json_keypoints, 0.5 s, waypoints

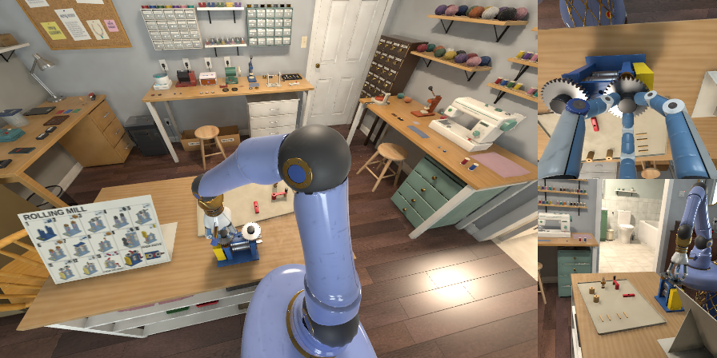R 360 246 177, 0 0 -100, 53 85 0, 24, tips 0 -20 146, 17 10 147, -17 11 146. Base. Camera 19 138 785, 69 -12 -72, -17 -98 0
{"arm": {"points": [360.2, 246.0, 297.4, 348.8, 227.8, 177.3, 372.1, 265.0, 177.5], "thumb": [0.0, -20.1, 146.2], "index": [17.3, 9.7, 146.6], "middle": [-16.7, 10.8, 146.3]}, "base": [0.0, 0.0, 0.000]}

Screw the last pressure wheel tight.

{"arm": {"points": [360.8, 245.4, 297.8, 346.6, 247.0, 177.7, 375.9, 243.9, 177.9], "thumb": [0.0, -10.5, 142.4], "index": [3.9, 2.7, 140.6], "middle": [-6.0, 0.3, 139.6]}, "base": [0.0, -0.5, 0.000]}
